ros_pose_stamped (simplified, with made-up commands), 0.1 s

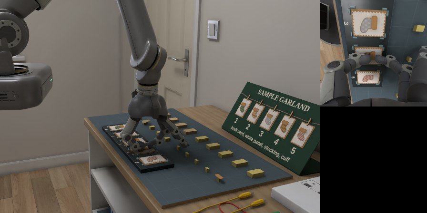R 450 -6 30, 1 11 -99, 96 26 3, 8, tips 0 -18 158, 30 116 164, 0 13 161, -30 114 165. Base. Camera 334 -977 427, 15 95 -26, 99 -15 2
pose: {position: {x: 0.4496, y: -0.0056, z: 0.0298}, orientation: {x: -0.605, y: -0.795, z: -0.044, w: 0.030}}
gripper: {position: 0.0077}
thumb: {thumb_x: 0.0000, thumb_y: -0.0180, thumb_z: 0.1581}
index: {index_x: 0.0303, index_y: 0.1163, index_z: 0.1643}
middle: {middle_x: 0.0000, middle_y: 0.0130, middle_z: 0.1609}
ring: {ring_x: -0.0303, ring_y: 0.1141, ring_z: 0.1654}
base: {forward: 0.0000, left: 0.0000, turn_left: 0.000}

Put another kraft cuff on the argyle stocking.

pose: {position: {x: 0.4495, y: -0.0053, z: 0.0295}, orientation: {x: -0.605, y: -0.795, z: -0.044, w: 0.030}}
gripper: {position: 0.0142}
thumb: {thumb_x: 0.0000, thumb_y: -0.0220, thumb_z: 0.1581}
index: {index_x: 0.0303, index_y: 0.1173, index_z: 0.1633}
middle: {middle_x: 0.0000, middle_y: 0.0154, middle_z: 0.1610}
ring: {ring_x: -0.0303, ring_y: 0.1133, ring_z: 0.1656}
